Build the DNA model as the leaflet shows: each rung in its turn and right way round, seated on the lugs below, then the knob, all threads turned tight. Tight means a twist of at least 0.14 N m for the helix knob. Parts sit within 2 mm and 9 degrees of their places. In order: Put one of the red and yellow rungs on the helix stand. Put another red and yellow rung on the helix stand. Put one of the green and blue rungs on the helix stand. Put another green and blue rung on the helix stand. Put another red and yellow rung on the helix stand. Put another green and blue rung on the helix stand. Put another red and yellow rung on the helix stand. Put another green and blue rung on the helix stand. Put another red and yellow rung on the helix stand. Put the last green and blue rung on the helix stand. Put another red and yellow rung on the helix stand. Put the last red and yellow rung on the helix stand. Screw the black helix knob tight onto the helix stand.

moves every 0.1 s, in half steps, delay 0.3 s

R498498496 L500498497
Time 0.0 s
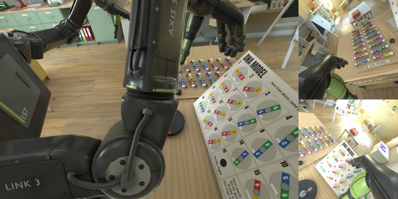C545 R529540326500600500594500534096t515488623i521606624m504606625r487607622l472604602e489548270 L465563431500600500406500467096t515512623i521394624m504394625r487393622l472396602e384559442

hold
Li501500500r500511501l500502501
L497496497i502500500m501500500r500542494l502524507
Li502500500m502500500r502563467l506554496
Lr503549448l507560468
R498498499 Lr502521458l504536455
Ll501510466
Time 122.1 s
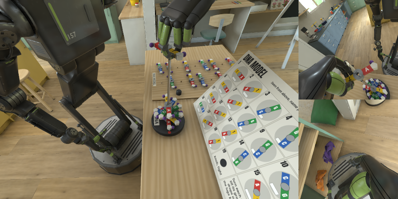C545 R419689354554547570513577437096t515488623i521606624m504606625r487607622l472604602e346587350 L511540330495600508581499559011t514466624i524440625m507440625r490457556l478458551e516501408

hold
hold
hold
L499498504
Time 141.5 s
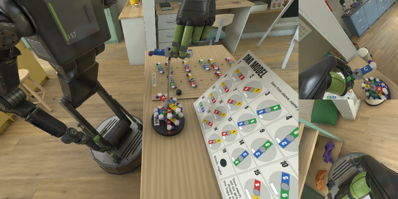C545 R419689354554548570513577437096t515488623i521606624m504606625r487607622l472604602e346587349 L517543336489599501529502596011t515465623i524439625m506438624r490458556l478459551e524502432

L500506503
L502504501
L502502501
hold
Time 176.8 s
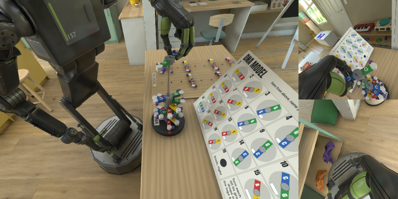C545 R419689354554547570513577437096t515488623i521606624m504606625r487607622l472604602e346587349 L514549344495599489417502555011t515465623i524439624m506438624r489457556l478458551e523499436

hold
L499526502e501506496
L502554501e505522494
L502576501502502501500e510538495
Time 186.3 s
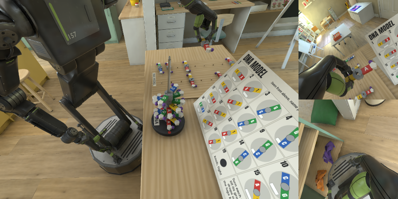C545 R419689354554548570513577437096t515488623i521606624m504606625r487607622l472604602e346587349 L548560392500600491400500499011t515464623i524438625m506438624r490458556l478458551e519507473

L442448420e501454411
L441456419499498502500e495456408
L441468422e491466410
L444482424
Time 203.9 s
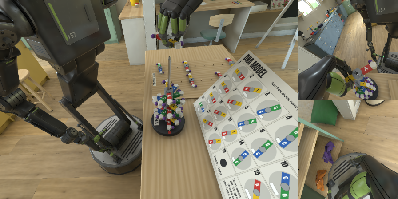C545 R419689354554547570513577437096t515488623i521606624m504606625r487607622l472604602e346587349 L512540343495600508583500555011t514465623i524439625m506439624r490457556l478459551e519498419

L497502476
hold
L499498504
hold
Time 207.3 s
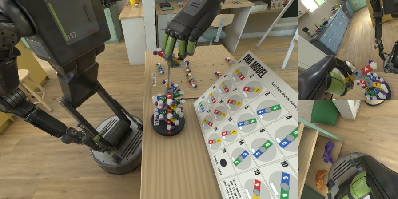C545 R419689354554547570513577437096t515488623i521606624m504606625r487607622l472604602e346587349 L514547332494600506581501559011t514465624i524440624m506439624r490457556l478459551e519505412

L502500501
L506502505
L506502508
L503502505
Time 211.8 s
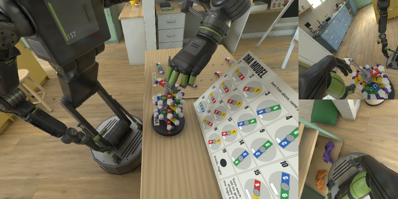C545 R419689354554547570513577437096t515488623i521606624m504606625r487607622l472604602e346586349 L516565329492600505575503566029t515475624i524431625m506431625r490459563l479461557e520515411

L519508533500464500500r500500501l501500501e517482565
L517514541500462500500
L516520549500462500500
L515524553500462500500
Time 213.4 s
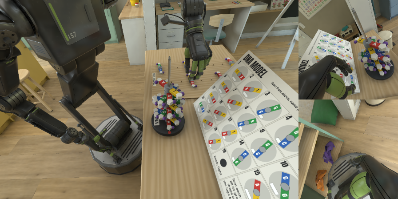C545 R419689354554548570513577437096t515488623i521606624m504606625r487607622l472604602e346587349 L533581364492600496470502595029t515475624i524431625m506431626r490459566l479461559e523501457

L516526551502462501500
L515526550502462501500
L515524550500464500500
L515526550500464500500
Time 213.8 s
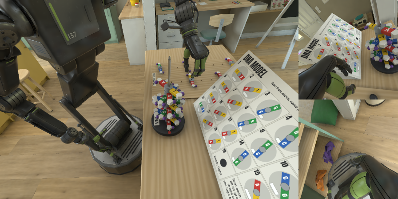C545 R419689354554548570513577437096t515488623i521606624m504606625r487607622l472604602e346587349 L536586373493600494448502585029t515475624i524431625m506431626r490459566l479461559e522508466

L513526552500462500500
L513526552500462500500
L513526549502462501500
L513526546502464501500
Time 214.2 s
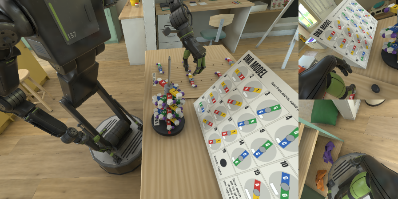C545 R419689354554548570513577437096t515488623i521606624m504606625r487607622l472604602e346587349 L540592384494600492426501568029t515475624i524431625m506431626r490459566l479461559e520514475

L513524543500464500500e494510510
L511524542500462500500
L511526542503462500500
L511530545502464501500
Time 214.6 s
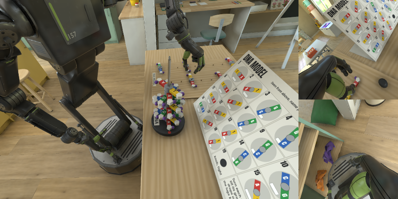C545 R419689354554548570513577437096t515488623i521606624m504606625r487607622l472604602e346587349 L543598396496600491409500542029t515475624i524431625m506431626r490459566l479461559e517520481

L513534546500466500500
L513536546500468500500
L511530536500474500500
L507520522501482498500
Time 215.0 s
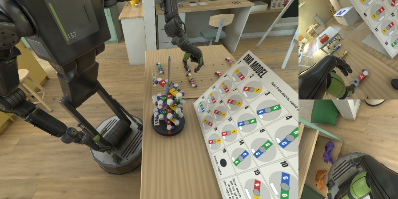C545 R419689354554548570513577437096t515488623i521606624m504606625r487607622l472604602e346587349 L546605406499600491401500515029t515475624i524431625m506431626r490459566l479461559e516523483

L502508510503490500500
hold
L500498497500500500500
hold
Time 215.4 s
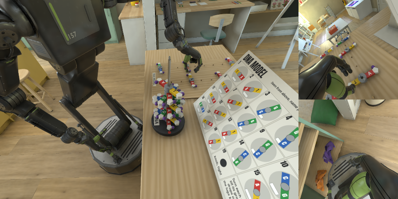C545 R419689355554548570513577437096t515488623i521606624m504606625r487607622l472604602e346587349 L548610411500600491400500501029t515475624i524431625m506431626r490459566l479461559e515526484

L498502499
L498518499
L500534497
L500536497e509510484
L500530497
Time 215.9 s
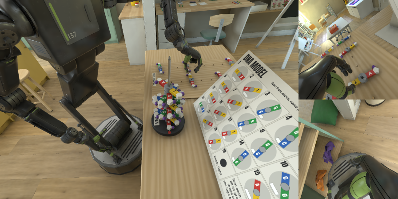C545 R419689354554548570513577437096t515488623i521606624m504606625r487607622l472604602e346587349 L548610411500600491400500501029t515475624i524431625m506431626r490459566l479461559e516526483

L500524497
L498522499
L498512499
L498502499
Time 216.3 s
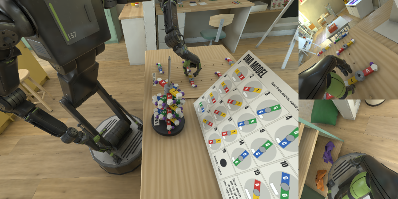C545 R419689354554548570513577437096t515488623i521606624m504606625r487607622l472604602e346587349 L548617411500600491400500501029t515475624i524431625m506431626r490459566l479461559e517528480

Lm500499500
Lt500489500i500512500m500511500
Lm500512500
Lt500491500i500507499m500507500
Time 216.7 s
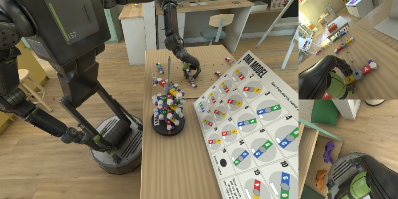C545 R419689354554548570513577437096t515488623i521606624m504606625r487607622l472604602e346587349 L548620411500600491400500501029t515475624i524431625m506431625r490459566l479461559e517530479

Lt500501500i499502499m500500499
Lt501492497i499505498m500503498r500500499l500500499
Lt502484494i498509497m500507497r500500497l500500497
Lt502480492i498511496m499509496
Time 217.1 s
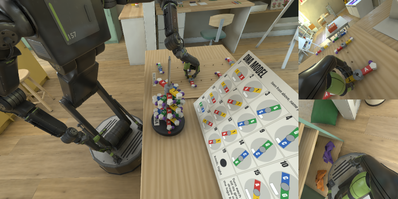C545 R419689354554548570513577437096t515488623i521606624m504606625r487607622l472604602e346587349 L548620411500600491400500501013t515468625i524440626m506440626r490459566l479461559e517530479

Lt502481493r500500497l501499497
L500490500i498511496m499509496r500500497
L500474500l501499498
L498452496r500500497l500500498
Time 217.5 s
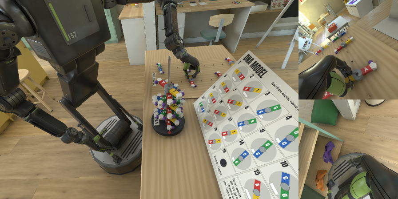C545 R419689354554548570513577437096t515488623i521606624m504606625r487607622l472604602e346587349 L548620411500600491400500501011t515466623i524441625m506440625r490459563l479461557e517530479

L495432490500504500500
L492428482500512500500r500499497l500500498e493468517
L491436474500524500500e495468512
L489444467502534501500
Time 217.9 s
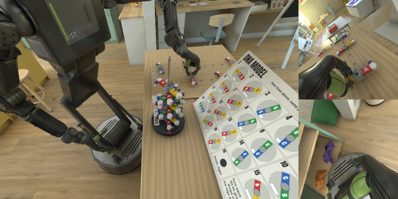C545 R419689354554548570513577437096t515488623i521606624m504606625r487607622l472604602e346587349 L548614410500600491400500501011t515466624i524441625m506440624r490459560l479460554e517528481

L488448463502538501500r499499498l500499499
L485450460500538500500
L485450460500536500500
L485448460500536500500
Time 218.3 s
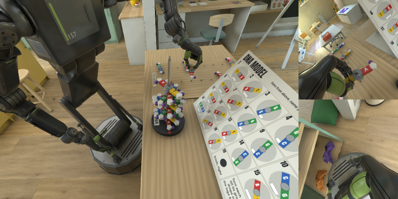C545 R419689354554548570513577437096t515488623i521606624m504606625r487607622l472604602e346587349 L545599404498600492403500524011t515466624i524441625m506440624r490458557l479460552e515521484

L483448459500538500500
L483450459500538500500
L485450460500536500500e504470490
L486448458499536502500
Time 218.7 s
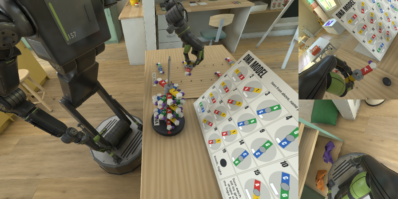C545 R419689354554548570513577437096t515488623i521606624m504606625r487607622l472604602e346587349 L542588396496600493413500550011t515466624i524441625m506440624r490458556l478459551e515516484

L485448460499536502500
L484448457500536500500
L483444456500538500500
L481436449500538500500
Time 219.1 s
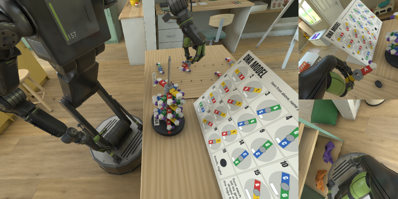C545 R419689354554548570513577437096t515488623i521606624m504606625r487607622l472604602e346587349 L539579388494600494428500569011t515466624i524441625m506440624r490458556l478459551e516512482

L478428443500536500500
L476424439500536500500e513464455
L475422438500538500500e511464451
L475426438500538500500
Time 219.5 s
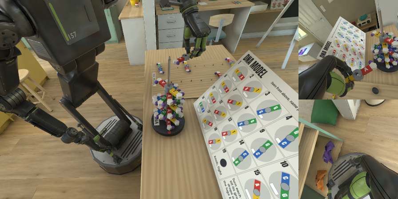C545 R419689354554548570513577437096t515488623i521606624m504606625r487607622l472604602e346587349 L535567378492600496449500586011t515466624i524441625m506440624r490458556l478459551e517506477

L475430438500536500500
L474438435500536500500
L473448431500536500500
L470460425500536500500
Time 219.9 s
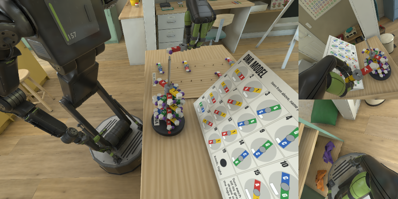C545 R419689354554548570513577437096t515488623i521606624m504606625r487607622l472604602e346587349 L530551365491600498475500597011t515466624i524441625m506440624r490458556l478459551e520499466

L468474421500538500500e508496414
L468486421499536502500e504500413
L468496421500534500500
L471502432500528500500
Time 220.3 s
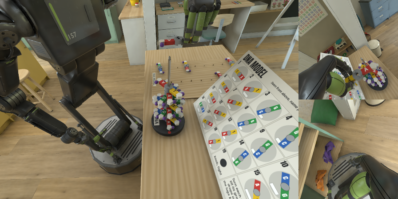C545 R419689354554548570513577437096t515488623i521606624m504606625r487607622l472604602e346587349 L524541350491600501502499600011t515466624i524441625m506440624r490458556l478459551e522497451

L477504448498522499500
L486502467498514499500
L493500486
hold
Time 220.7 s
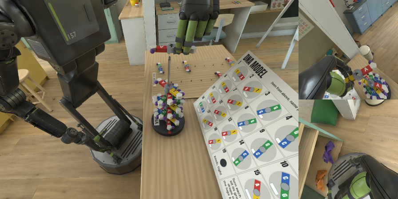C545 R419689354554547570513577437096t515488623i521606624m504606625r487607622l472604602e346587349 L517540334491600503525499597011t515466624i524441625m506440624r490458556l478459551e522498432

L499498504
hold
hold
hold
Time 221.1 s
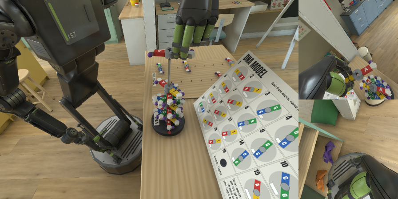C545 R419689354554547570513577437096t515488623i521606624m504606625r487607622l472604602e346587349 L516541331492600503530500595011t515466624i524441625m506440624r490458556l478459551e522500426

L499500507499500502500
L499500510
L498502511
L498500511499502502500
L499502510
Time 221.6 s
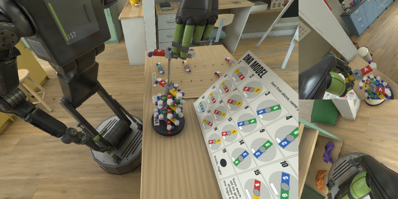C545 R419689354554547570513577437096t515488623i521606624m504606625r487607622l472604602e346587349 L516541332491600503529500596011t515466624i524441625m506440624r490458556l478459551e522500427

L499502510499500502500
L498502511
L498500511499500502500
L499502510
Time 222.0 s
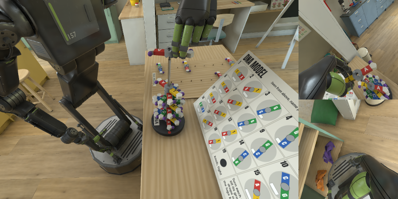C545 R419689354554548570513577437096t515488623i521606624m504606625r487607622l472604602e346587349 L516542334490600502530501595011t515466624i524441625m506440624r490458556l478459551e523501429

L501506508
L502508507t501481493m500508497r500499499l500499500
L500510503
L499510502
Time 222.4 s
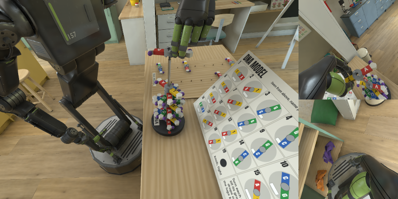C545 R419689354554548570513577437096t515488623i521606624m504606625r487607622l472604602e346587349 L516543336490599501530502595011t515466624i524441625m506440624r490458556l478459551e524502432

L499508502
L502506501e499496502
L502504501
L502502501
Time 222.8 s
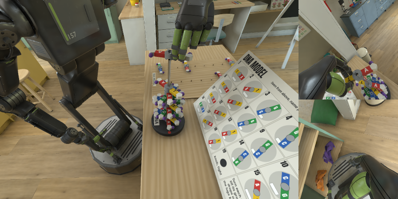C545 R419689354554548570513577437096t515488623i521606624m504606625r487607622l472604602e346587349 L516545336489599501530502595010t514466623i524441625m506440625r490457556l478458551e524503432

L502502501
L500502500
L499502502
L497502500
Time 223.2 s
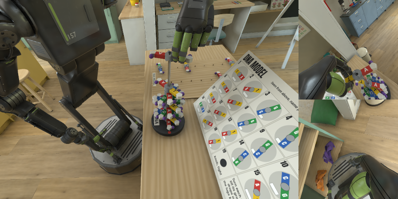C545 R419689354554547570513577437096t515488623i521606624m504606625r487607622l472604602e346587349 L516546336489599501530502595010t514466623i524441625m506440625r490457556l478458551e524503432

L496502499
hold
L497502500t503482494m500510496
L500502503
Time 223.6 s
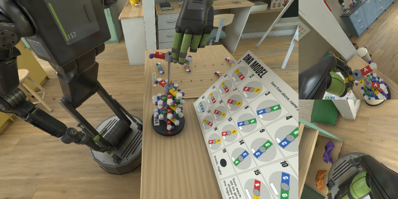C545 R419689354554548570513577437096t515488623i521606624m504606625r487607622l472604602e346587349 L516547336489599501530502595010t514466623i524441625m506440625r490457556l478458551e524503432

L503502508
L502500510
L502502507
L500502503
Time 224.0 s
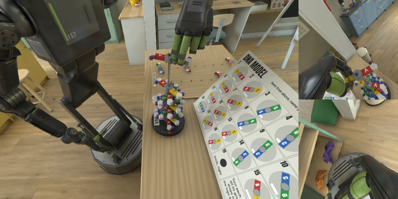C545 R419689354554547570513577437096t515488623i521606624m504606625r487607622l472604602e346587349 L516548336489599501530502595010t514466624i524441625m507440625r490457556l478458551e524504432

L498502496
L498502496
hold
L499500502
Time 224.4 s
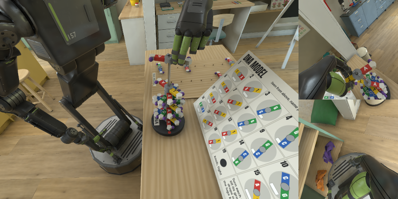C545 R419689354554547570513577437096t515488623i521606624m504606625r487607622l472604602e346587349 L516548336489599501530502595011t515466624i524441625m507441625r490457556l478458551e524504432

L499502504
hold
L500500503
hold
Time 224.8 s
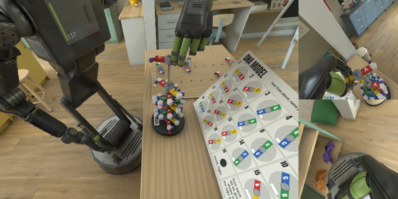C545 R419689354554548570513577437096t515488623i521606624m504606625r487607622l472604602e346587349 L516549336490599501530502595011t515467624i524441625m507441625r490457556l478458551e524504432

hold
L499502502
L499524502498502499500
L499548502498504499500t502481493i498510497
L500568500499506502500e505534497
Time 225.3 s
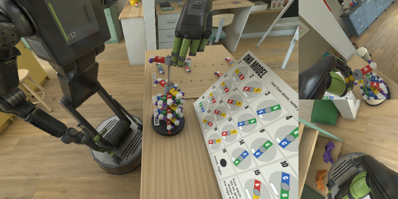C545 R419689354554547570513577437096t515488623i521606624m504606625r487607622l472604602e346587349 L516549336489599501530502595011t515467624i524441625m507441625r490457556l478458551e524505432

L500574500499506502500
L500562500
L499546502498502499500
L499526502498500499500
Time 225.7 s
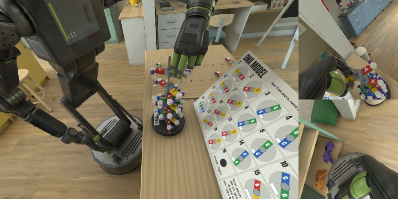C545 R419689354554548570513577437096t515488623i521606624m504606625r487607622l472604602e346587349 L516561336489599501533503594011t515466624i524441626m507441625r490457556l478458551e525510432

L500514503500496500500
L500504503500492500500
L500502506500488500500
L500500506497488500500
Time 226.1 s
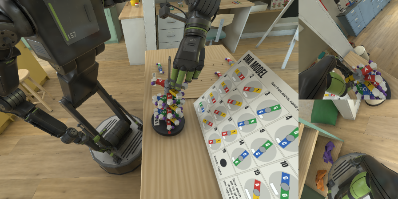C545 R419689354554548570513577437096t515488623i521606624m504606625r487607622l472604602e346587349 L516570335489599500534503594011t515466624i524441626m507441625r490457556l478458551e526516432

L500500503498492499500
L500500500500502500500
L498500499500512500500
hold
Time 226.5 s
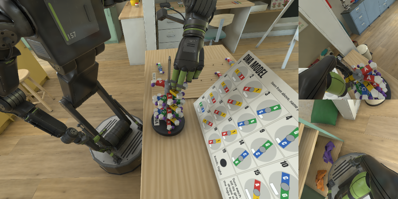C545 R419689354554547570513577437096t515488623i521606624m504606625r487607622l472604602e346587349 L516571336489599499526504596010t515466624i524441626m507441625r490457556l478458551e526515434

hold
hold
Lt501490497i499505498m499505498
Lt500501500i500501500m500501500
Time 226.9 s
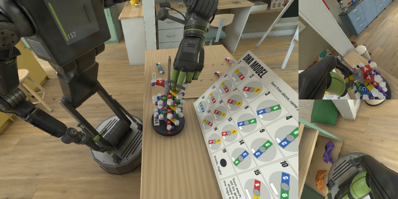C545 R419689354554547570513577437096t515488623i521606624m504606625r487607622l472604602e346587349 L516571336489599499531504595010t515466624i524441626m507441625r490457556l478458551e526516433

Lt500502500i500498500m500498500
Lt500503500i500496500m500496500
hold
hold
L500486500t500505500i500493500m500494500r500502504l501502503
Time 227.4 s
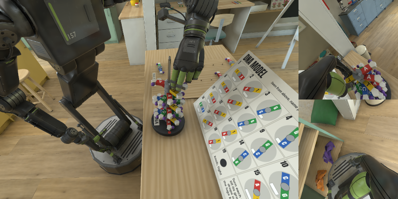C545 R419689354554548570513577437096t515488623i521606624m504606625r487607622l472604602e346587349 L516571336489599499531504595015t515469624i524439626m507439625r490457556l478458551e526516433

L503468500i500494500r500501504l500501503e498480496
L517450496500506500500r500502507l501502505
L538440490501514498500l500501503
L540448506501522498500r500500503
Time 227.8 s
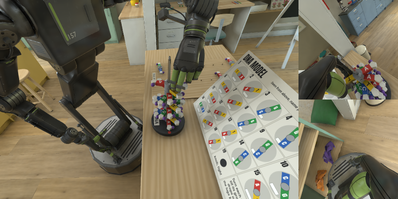C545 R419689354554548570513577437096t515488623i521606624m504606625r487607622l472604602e346587349 L516570336489599499531504595021t515471624i524435626m507435625r490458557l478459552e526516433

L528468541500532500500t500501501r500500502l500500502
L511490576500536500500r500500502
L492504600501534498500r500500502e507508568
L479516609501530498500l501500502e505504579
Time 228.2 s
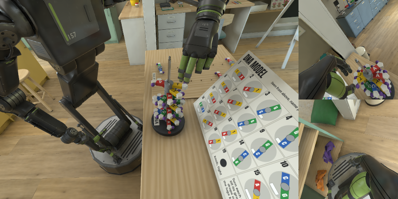C545 R419689354554547570513577437096t515488623i521606624m504606625r487607622l472604602e346587349 L523559335490600501540503592029t515475624i524430626m507431625r490460563l478461556e525513429

L475520608503530500500r500500501
L474526605503530500500
L474532602502530501500
L476542601502530501500
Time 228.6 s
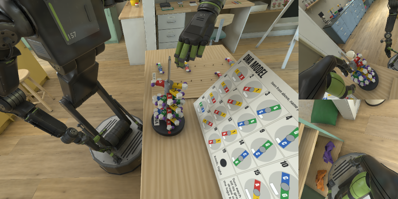C545 R419689354554548570513577437096t515488623i521606624m504606625r487607622l472604602e346587349 L523560354492600503561503579030t515476625i524430626m507431625r490459565l478461559e526515442

L477548597503530500500e486518568
L478552595501528498500e483516565
L478556592501528498500e480520562
L478562589503528500500e480520557
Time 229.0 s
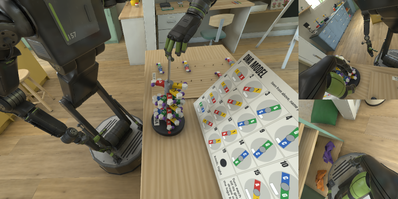C545 R419689354554548570513577437096t515488623i521606624m504606625r487607622l472604602e346587349 L518567376493600505577502563030t515476625i524430626m507431625r490460566l479461560e525520458

L479564585503528500500
L482568585501526498500
L480568584500526500500
L481568582500528500500
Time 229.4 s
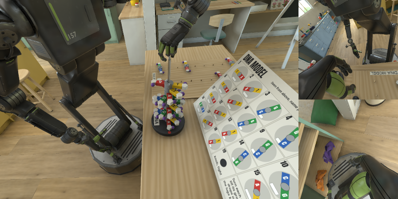C545 R419689354554548570513577437096t515488623i521606624m504606625r487607622l472604602e346587349 L513581399495600507590501543030t515476625i524430626m507431625r490460566l479461560e520524474

L481566579501528498500
L482562575503526500500
L485558566503522500500
L488550553501516498500
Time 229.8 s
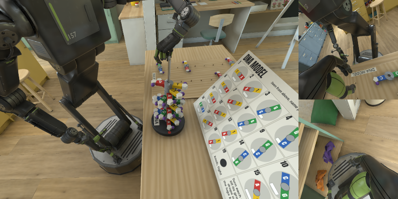C545 R419689354554548570513577437096t515488623i521606624m504606625r487607622l472604602e346587349 L510594415497600507596501527030t515476625i524430626m507431625r490460566l479461560e516528482

L489538540500512500500
L493524526500508500500
hold
hold
